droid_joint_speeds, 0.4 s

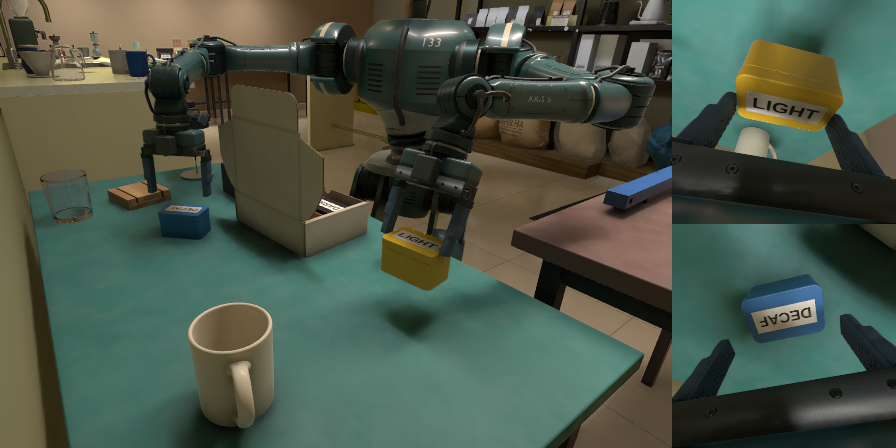R joints 92 57 -98 86 90 -79 12, 519 -347 103, 7 2 -100, -29 96 0, 110. L joints 82 41 -82 92 72 -71 32, 583 175 132, 39 -14 -91, 34 94 0, 93. Torso joints 369. Base. Camera 1144 300 397, -83 -38 -40, -42 91 2

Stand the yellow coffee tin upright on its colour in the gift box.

[0.00, 0.00, 0.00, 0.00, 0.00, -0.01, 0.00, 0.00, 0.12, -0.16, -0.05, 0.58, -0.10, -0.26, 0.70, 0.21, -0.003, 0.000, 0.000, 0.000]
